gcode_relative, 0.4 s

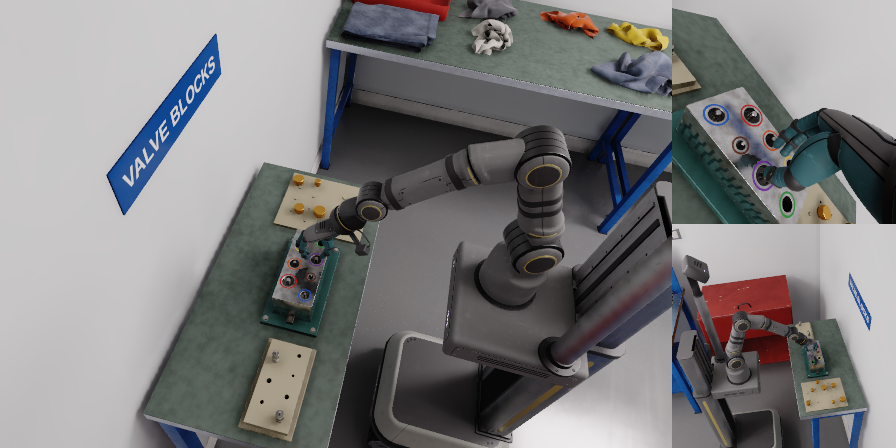R 511 89 129, 0 0 -100, 98 17 0, 23, tips 13 22 104, 20 57 105, 6 57 105. Base. Camera 391 686 1018, 8 -62 -78, -97 -24 9

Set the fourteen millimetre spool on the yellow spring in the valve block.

G91 G1 X7.9 Y86.8 Z8.1 A0.0 B0.0 C0.0 S10.1
M100 (thumb) 0.0 2.3 -0.7
M100 (index) -0.4 -2.3 -1.0
M100 (middle) 0.1 -2.9 0.4
